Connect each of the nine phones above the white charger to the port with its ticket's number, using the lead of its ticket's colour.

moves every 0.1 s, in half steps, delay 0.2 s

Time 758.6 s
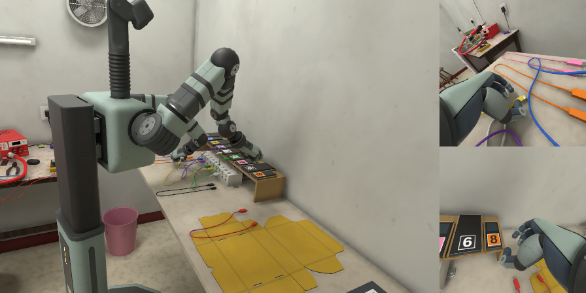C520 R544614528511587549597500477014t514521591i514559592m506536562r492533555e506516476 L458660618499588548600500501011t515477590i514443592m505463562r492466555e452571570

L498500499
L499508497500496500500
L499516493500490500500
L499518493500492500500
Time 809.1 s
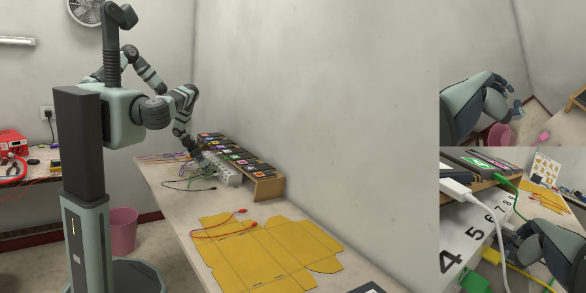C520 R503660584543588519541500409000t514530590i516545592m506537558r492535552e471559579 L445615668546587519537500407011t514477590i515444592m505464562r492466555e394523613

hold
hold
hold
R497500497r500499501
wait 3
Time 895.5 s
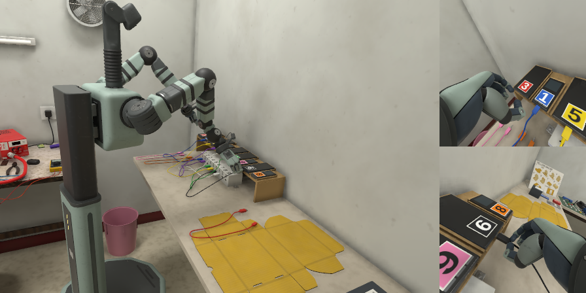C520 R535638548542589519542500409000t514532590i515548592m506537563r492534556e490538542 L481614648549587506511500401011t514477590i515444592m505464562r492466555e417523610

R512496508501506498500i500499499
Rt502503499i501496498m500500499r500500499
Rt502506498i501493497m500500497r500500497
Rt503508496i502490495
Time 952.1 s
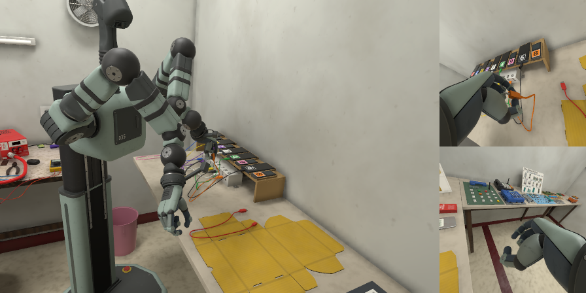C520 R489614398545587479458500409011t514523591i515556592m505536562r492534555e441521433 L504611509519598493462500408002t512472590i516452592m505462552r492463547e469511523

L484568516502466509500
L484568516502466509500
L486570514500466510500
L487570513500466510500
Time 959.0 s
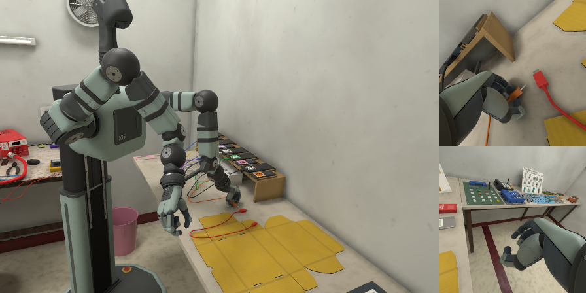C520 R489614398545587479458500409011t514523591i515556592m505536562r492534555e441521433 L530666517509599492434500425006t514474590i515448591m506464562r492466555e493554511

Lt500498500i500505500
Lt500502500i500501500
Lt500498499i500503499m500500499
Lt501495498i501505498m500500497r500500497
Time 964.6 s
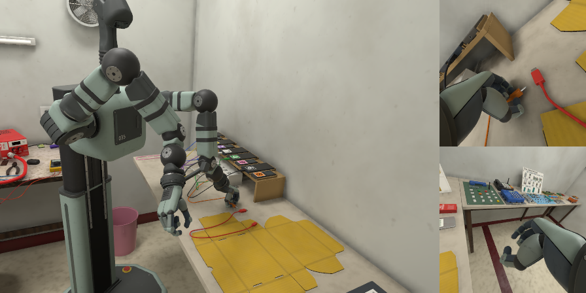C520 R489614398545587479458500409011t514523591i515556592m505536562r492534555e441521433 L529665516509599492434500425002t515472591i516452592m505463562r492466555e492554510

L498484501t501496498i501504498m500500499r500500499
L498468501t500494497i501506497m500500497r500500497
L496454501500492500500i501506497
L491446502500482500500m500500497
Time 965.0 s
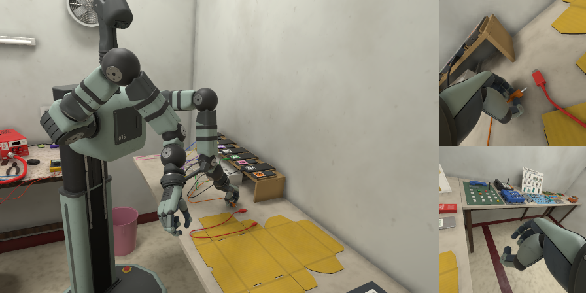C520 R489614398545587479458500409011t514523591i515556592m505536562r492534555e441521433 L529663516509599492434500425001t515472591i516454592m505463562r492466555e492552511

L486446502500472500500m500500497r500500498
L480450501500464500500r500500498
L474454500500462500500m500500497r500500498
L472456500500462500500
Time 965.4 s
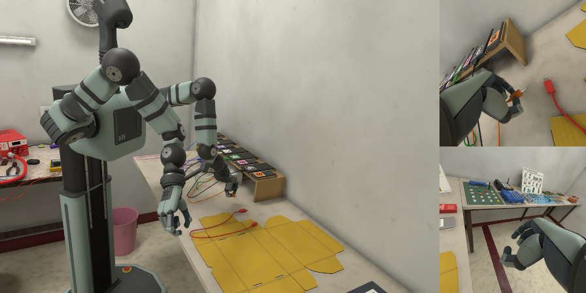C520 R489614398545587479458500409011t514523591i515556592m505536562r492534555e441521433 L527652516510599493447500415000t514472591i516455592m505463558r492466552e490543512

L469456500502462499500m500500498r500500498
L466458500500464500500m500500498
L466460500500464500500
L467460501501462502500m500499498r500499498
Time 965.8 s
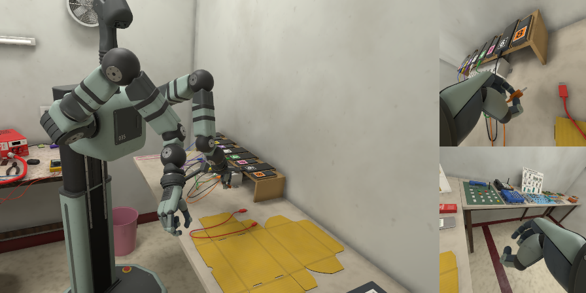C520 R489614398545587479458500409011t514523591i515556592m505536562r492534555e441521433 L521642515512599497474500403000t514472591i516455592m505463555r492466550e487537513

L467458501501462502500
L466458500500462500500
L467460501500462500500
L467460501500464500500r500499499
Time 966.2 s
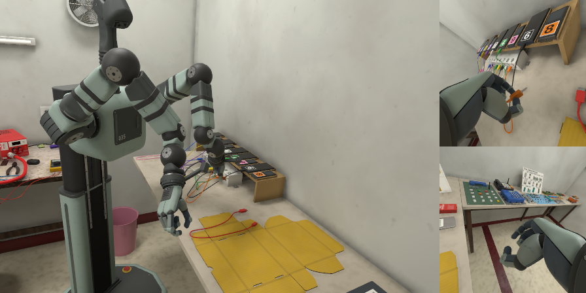C520 R489614398545587479458500409011t514523591i515556592m505536562r492534555e441521433 L514633515512599500502500400001t514472591i516455592m505462553r492465548e486531516

L472464500500468500500
L477472501500474500500
L487486500500486500500
hold
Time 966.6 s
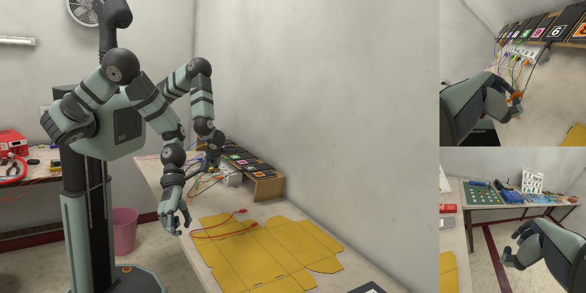C520 R489614398545587479458500409011t514523591i515556592m505536562r492534555e441521433 L507625515512599503528500404001t514472591i516455592m505462553r492464547e485527520

hold
hold
hold
hold
hold
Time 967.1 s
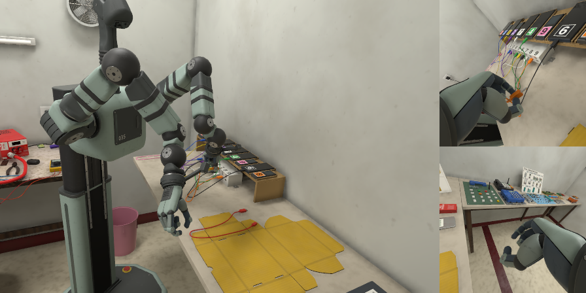C520 R489614398545587479458500409011t514523591i515556592m505536562r492534555e441521433 L506624515512599504532500405001t514472591i516455592m505462553r492464547e485526521

hold
L510496512500510500500t502489495i502510494m500500501r500500501
L521492522500522500500t503481489i504517488r500500502
L527490530500528500500t504477485i505520483r500500501
L531490531500532500500
L534490532500534500500i505521482m500500499
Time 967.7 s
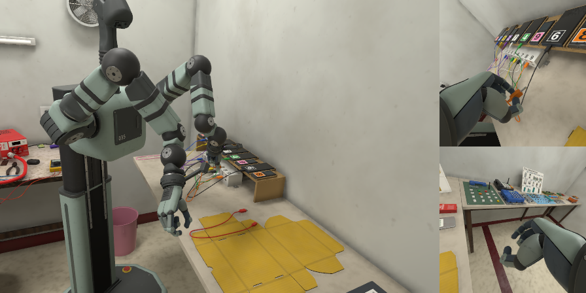C520 R489614398545587479458500409011t514523591i515556592m505536562r492534555e441521433 L510624518512599503521500402000t514470590i516455592m505462553r492464548e484525521

L535488533500532500500r500499499
L532488533500532500500t504479487
L532488533500534500500
L530490530500530500500
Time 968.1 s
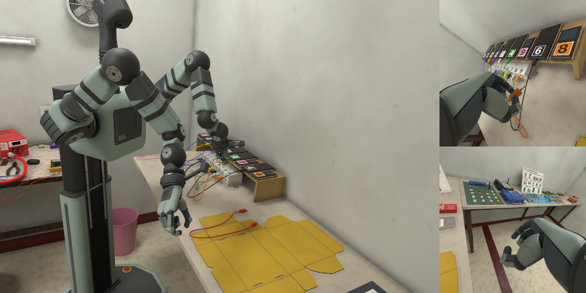C520 R489614398545587479458500409011t514523591i515556592m505536562r492534555e441521433 L518621525512599500496500400000t514469589i516455592m505462553r492464547e483521525

L525492524499526498500
L514494514
L504496505500504500500
Li506522481
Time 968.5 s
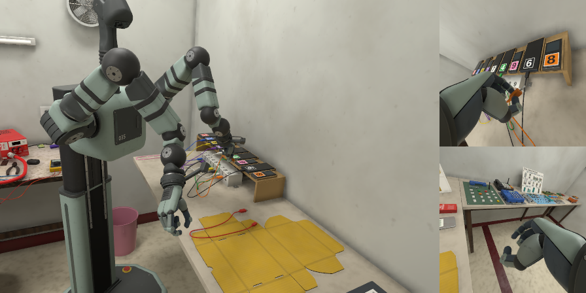C520 R489614398545587479458500409011t514523591i515556592m505536562r492534555e441521433 L524620531512599497475500403000t514469589i516455592m505462553r492463547e482518530

hold
hold
hold
hold
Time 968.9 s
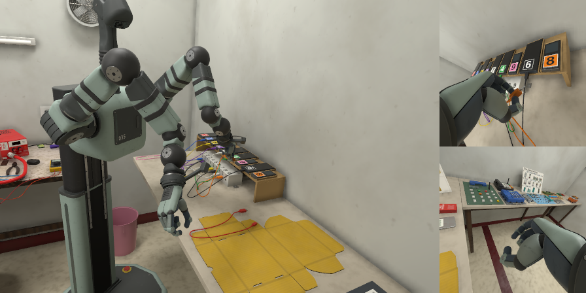C520 R489614398545587479458500409011t514523591i515556592m505536562r492534555e441521433 L524619531512599497475500403000t514469589i516455592m505462553r492463547e482517530

B501497503
B504491509
B508484517
B511477524
B514471530
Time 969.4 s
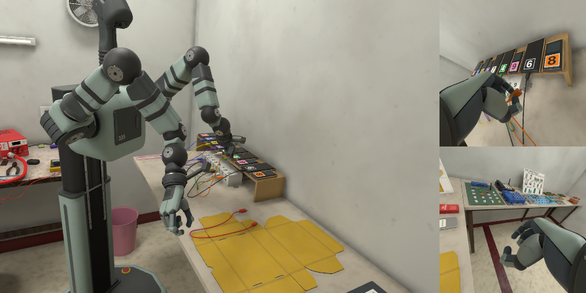C520 R491614398546587479460499408011t514523591i515556592m505536562r492534555e442521432 L524619531512599497477500403000t514469589i516455592m505462553r492463547e482517529

B517465536
B520459543
Lt504480488i506522480 B523455548
B525451553
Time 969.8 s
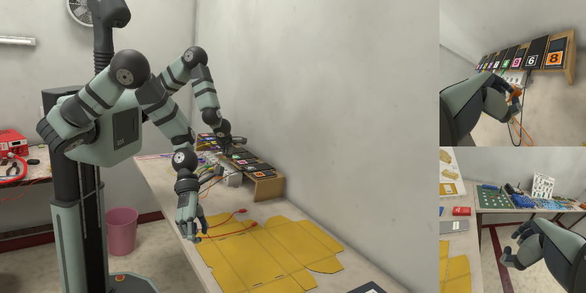C520 R502614392547587484469499405011t514523591i515556592m505536562r492534555e449521422 L522620528512599498486500401000t514469589i516455592m505462553r492463547e480518523

B527447557
B529443560
B531441563
B532439565
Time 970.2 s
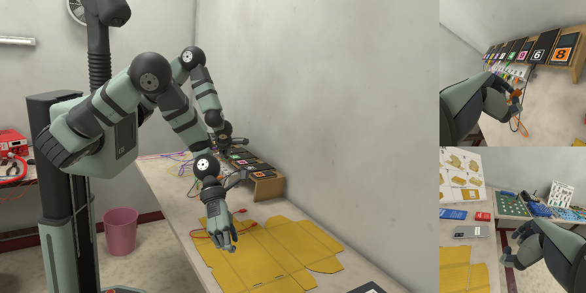C520 R520614387549587491483499401011t514523591i515556592m505536562r492534555e465521408 L520619524512599500501500400000t514469590i516455592m505462553r492463547e479518513

B533438567
B533437567
B533438567
B532439566
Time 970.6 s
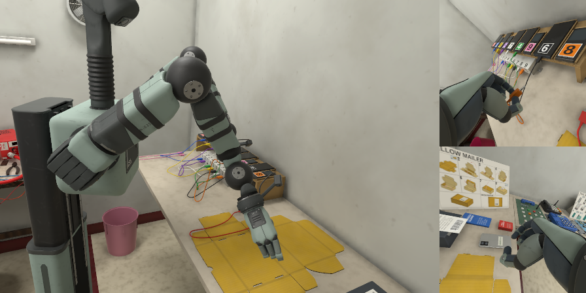C520 R549614384550587503506500400011t514523591i515556592m505536562r492534555e487521394 L518619517512599503523500403000t514469590i516455592m505462553r492463547e480518499

B531441564
L496500502 B529443561
B528446557
B526449553
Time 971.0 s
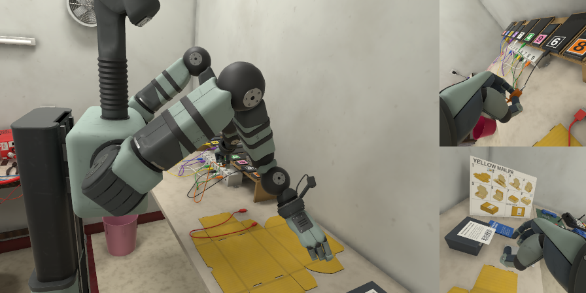C520 R574615387548587513526500403011t514523591i515556592m505536562r492534555e512521384 L517619511511599505542500409000t514469590i516455592m505462553r492463547e484518486

B523453549
B520459544
Lt503480489i506522479 B518464538
B515470532
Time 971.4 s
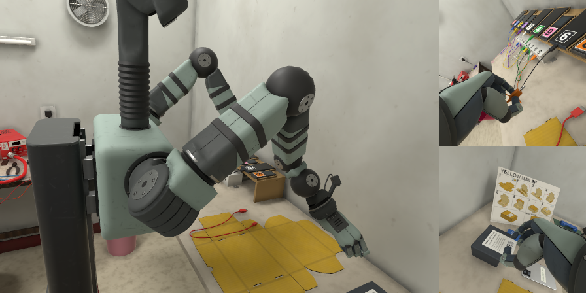C520 R594615392546587520541500409011t514523591i515556592m505536562r492534555e533521380 L518620506510599507556500417000t514469590i516455592m505462553r492463547e489517476

B512476526
B508482519
B505489511
B502496504
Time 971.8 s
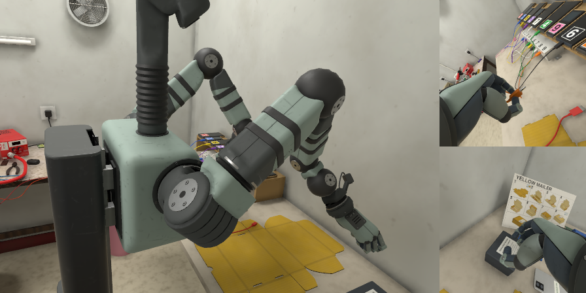C520 R605615398544587524549500413011t514523591i515556592m505536562r492534555e547521379 L518620504509599508563500423000t514470590i516455592m505462553r492463547e493517470

hold
hold
hold
hold
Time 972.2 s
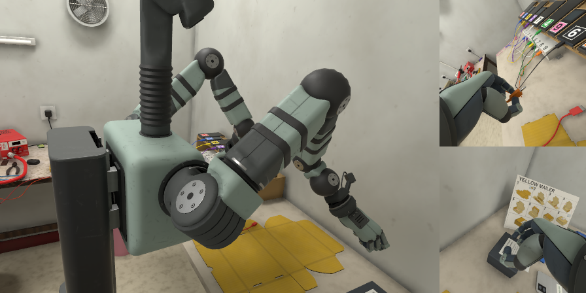C520 R606614398543587525550500414011t514523591i515556592m505536562r492534555e550521379 L518619504509599508564500424000t514470590i516455592m505462553r492463547e494517469

hold
hold
hold
hold
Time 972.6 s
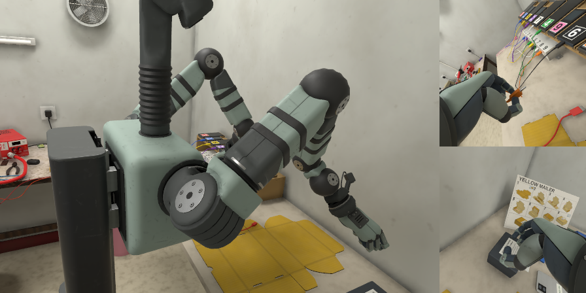C520 R606615398543587525550500413011t514523591i515556592m505536562r492534555e550521379 L518620504509599508564500424000t514470590i516455592m505462553r492463547e494517469

hold
hold
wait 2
L504508509
L511518522499502502500
